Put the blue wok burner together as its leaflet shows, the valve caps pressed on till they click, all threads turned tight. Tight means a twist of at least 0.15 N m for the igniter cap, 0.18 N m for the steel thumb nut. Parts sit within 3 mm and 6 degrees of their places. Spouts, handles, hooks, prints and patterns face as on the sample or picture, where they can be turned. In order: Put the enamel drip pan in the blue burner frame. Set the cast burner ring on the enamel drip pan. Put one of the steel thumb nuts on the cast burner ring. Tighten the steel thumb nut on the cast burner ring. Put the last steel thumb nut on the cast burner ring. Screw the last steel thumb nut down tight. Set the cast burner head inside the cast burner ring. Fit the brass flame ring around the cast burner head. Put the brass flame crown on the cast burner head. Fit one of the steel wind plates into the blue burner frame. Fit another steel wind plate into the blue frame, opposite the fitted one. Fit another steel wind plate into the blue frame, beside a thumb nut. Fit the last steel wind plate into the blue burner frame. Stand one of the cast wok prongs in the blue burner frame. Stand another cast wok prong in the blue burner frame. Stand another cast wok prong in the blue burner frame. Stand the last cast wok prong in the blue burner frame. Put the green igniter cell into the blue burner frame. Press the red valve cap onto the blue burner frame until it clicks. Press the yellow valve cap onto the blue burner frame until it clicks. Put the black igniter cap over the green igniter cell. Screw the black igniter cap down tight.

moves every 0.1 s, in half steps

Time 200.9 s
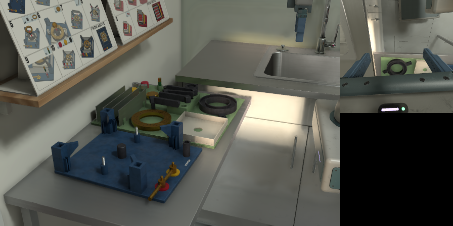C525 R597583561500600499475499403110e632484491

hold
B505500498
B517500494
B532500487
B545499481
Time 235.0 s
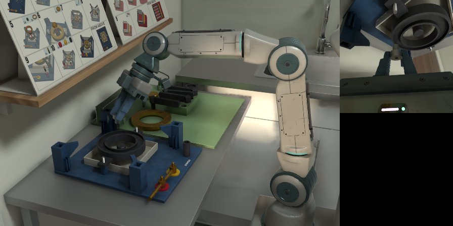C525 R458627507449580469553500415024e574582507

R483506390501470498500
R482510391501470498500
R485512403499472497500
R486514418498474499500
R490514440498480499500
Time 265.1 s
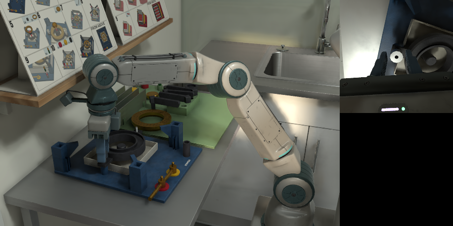C525 R454638476495600502494498600038e537597509

R500500500503458499500
R500500500500488500500
R500500500
hold
R500498500500502500462
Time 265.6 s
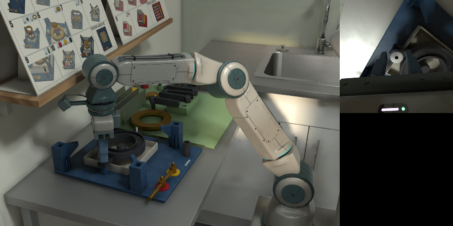C525 R454638476496600501475497597038e536598510

R500500500
R500500500500500500500
hold
R500500500499522502500
R500500500497564501500
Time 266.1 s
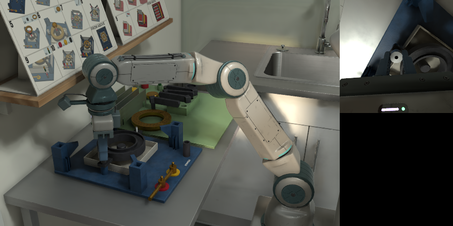C525 R454638476495600501482498598023e536597510

R500500500495594503500
R500500500495604503500
R500500500493606502500
R501500498492606504500
R501500498492604504500
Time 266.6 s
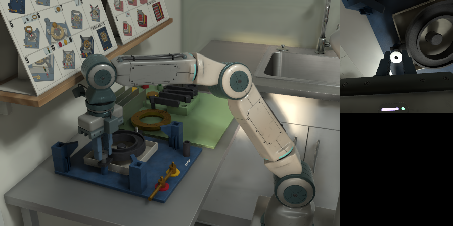C525 R454638476497600503568500573023e537596505

R501498498492604506500
R501498498492604506500
R500498500491604508500
R500498500493606508500
R500498500493606508500
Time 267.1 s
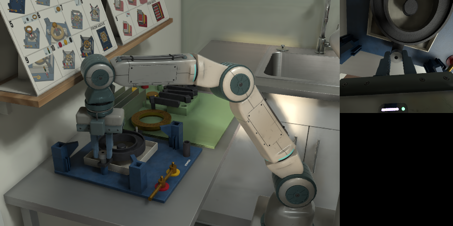C525 R454638476498600502599502484023e538596501

R500498500493604508500
R500498500495604509500
R500498500496606507500
R500498500496606507500
R500498500496604507500
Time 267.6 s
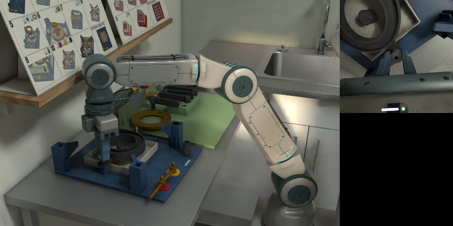C525 R454638476497600501542502409023e540595498

R500498500496606505500
R500498500496608505500
R500498500494608505500
R502498501494610505500
R502498501493612502500
